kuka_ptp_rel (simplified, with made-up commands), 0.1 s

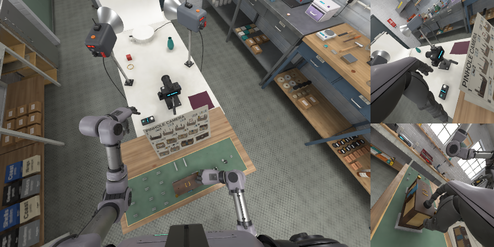R joints -34 2 119 59 -84 -98, 172 -99 115, 8 35 -93, -3 94 35, 25, tips 15 20 125, 23 75 125, 5 44 74, -11 40 66, -27 38 59. L joints 8 10 122 21 -94 -10, 481 269 319, 0 0 -100, -94 34 0, 96, tips 15 12 123, 26 -105 124, 5 -106 125, -16 -106 122, -40 -102 103. Torso joints 732. Base. Head -3 69. Camera 216 -3 940, 36 -2 -93, -5 -100 0

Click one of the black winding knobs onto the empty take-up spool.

R: GRIP(22.6)
